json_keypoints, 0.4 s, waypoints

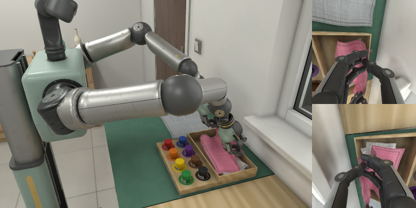R 685 -226 107, 43 0 -90, -90 0 -43, 0, tips 0 -2 143, 23 1 144, 0 14 149, -23 -1 143. L 679 -39 122, 44 0 -90, 90 -1 44, 0, tips 0 4 142, 23 0 143, 0 -13 148, -23 0 144. Base. Camera 175 -890 721, 23 86 -46, 96 -27 -2
{"right": {"points": [633.5, -226.7, 215.1, 693.9, -226.3, 111.0, 675.9, -226.2, 102.4], "thumb": [0.0, -2.3, 142.8], "index": [23.0, 1.2, 143.6], "middle": [0.0, 13.6, 148.7], "ring": [-23.0, -0.8, 143.2]}, "left": {"points": [626.6, -39.6, 229.9, 688.0, -39.3, 126.3, 670.0, -39.1, 117.6], "thumb": [0.0, 4.0, 142.4], "index": [23.0, 0.0, 143.5], "middle": [0.0, -13.1, 147.8], "ring": [-23.0, -0.4, 143.7]}, "base": [0.0, 0.0, 0.000]}

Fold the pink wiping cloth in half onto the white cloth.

{"right": {"points": [624.7, -226.3, 198.9, 689.1, -225.7, 97.2, 671.4, -225.6, 87.9], "thumb": [0.0, 8.1, 137.5], "index": [23.0, 1.1, 143.6], "middle": [0.0, -2.1, 142.9], "ring": [-23.0, -1.2, 142.9]}, "left": {"points": [614.6, -38.6, 209.3, 680.0, -38.4, 108.2, 662.4, -38.2, 98.7], "thumb": [0.0, -5.8, 137.3], "index": [23.0, -0.5, 143.4], "middle": [0.0, 0.3, 142.6], "ring": [-23.0, 0.5, 143.3]}, "base": [0.0, 0.2, 0.000]}
